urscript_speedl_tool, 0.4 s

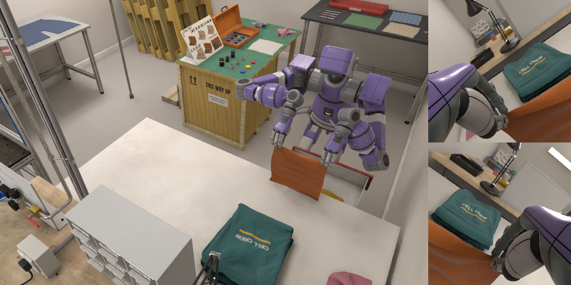R 286 1005 1104, -13 97 -20, -54 -24 -81, 0, tips 16 42 122, 21 57 125, 5 57 124, -12 54 121. L 463 1005 986, -13 97 -20, 54 24 81, 0, tips 16 -43 122, 21 -57 125, 4 -57 124, -13 -54 122. Base. Camera 2067, -1 67 75, 100 2 0

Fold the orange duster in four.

speedl(in_tool([0.000, 0.000, 0.000, 0.00, 0.00, 0.00]), a=5) # right
rq_move(255) # right
set_thumb([0.000, 0.000, 0.000]) # right
set_index([0.000, 0.000, 0.000]) # right
set_middle([0.000, 0.000, 0.000]) # right
set_ring([0.000, 0.000, 0.000]) # right
speedl(in_tool([0.000, 0.000, 0.000, 0.00, 0.00, 0.00]), a=5) # left
rq_move(255) # left
set_thumb([0.000, 0.000, 0.000]) # left
set_index([0.000, 0.000, 0.000]) # left
set_middle([0.000, 0.000, 0.000]) # left
set_ring([0.000, 0.000, 0.000]) # left
set_base([0.000, 0.000, 0.000])
